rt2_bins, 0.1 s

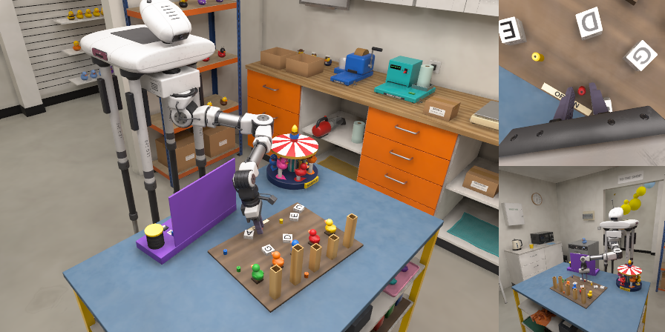R 803 -93 879, 20 16 -97, 62 -78 0, 28. Base. Camera 1594 -923 1846, -61 60 -52, 70 71 0

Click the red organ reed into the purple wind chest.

0 128 128 128 128 128 128 248 128 128 128
